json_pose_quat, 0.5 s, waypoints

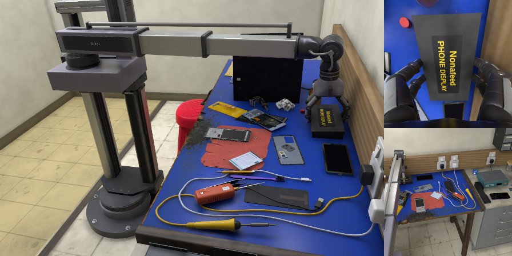R 175 1020 796, -4 6 -100, 0 100 6, 93, tips 18 -55 148, 18 55 147, -18 55 147, -18 -55 147. Camera 1207 865 1343, -82 -27 -50, -27 96 -8
{"arm": {"position": [0.175, 1.020, 0.796], "rotation": [0.023, -0.001, -0.999, -0.031], "gripper": 0.093, "thumb": [0.018, -0.055, 0.148], "index": [0.018, 0.055, 0.147], "middle": [-0.018, 0.055, 0.147], "ring": [-0.018, -0.055, 0.147]}}

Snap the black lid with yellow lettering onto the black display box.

{"arm": {"position": [0.174, 1.019, 0.793], "rotation": [0.012, -0.001, -1.000, -0.015], "gripper": 0.079, "thumb": [0.018, -0.031, 0.147], "index": [0.018, 0.012, 0.141], "middle": [-0.018, 0.012, 0.141], "ring": [-0.018, -0.011, 0.141]}}
